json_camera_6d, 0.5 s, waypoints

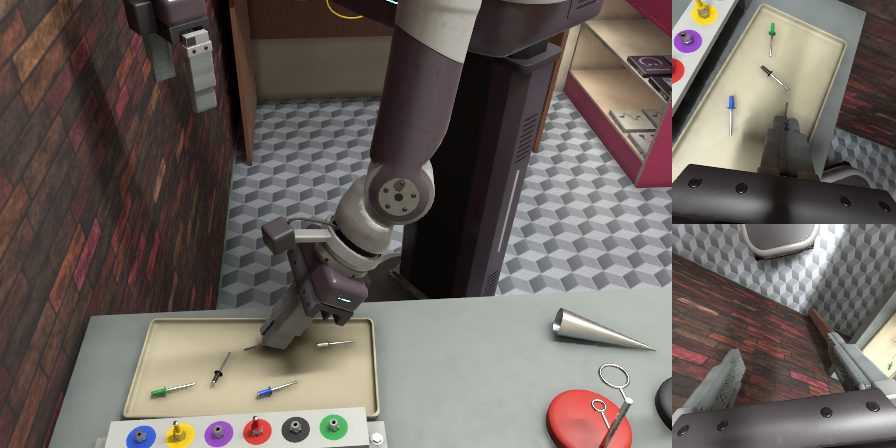R -192 -175 740, 0 76 65, 64 50 -59, 94. L -65 121 659, -57 72 41, -26 -62 74, 3. Camera 542, 0 -76 -65
{"right": {"position": [-0.192, -0.175, 0.740], "rotation": [0.770, -0.414, 0.486, 0.638, 0.500, -0.585], "gripper": 0.094}, "left": {"position": [-0.065, 0.121, 0.659], "rotation": [-0.781, -0.310, -0.542, -0.263, -0.625, 0.735], "gripper": 0.003}}

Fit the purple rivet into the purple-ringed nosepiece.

{"right": {"position": [-0.192, -0.175, 0.740], "rotation": [0.769, -0.413, 0.487, 0.639, 0.499, -0.585], "gripper": 0.094}, "left": {"position": [-0.066, 0.111, 0.650], "rotation": [-0.780, -0.315, -0.540, -0.254, -0.630, 0.734], "gripper": 0.000}}
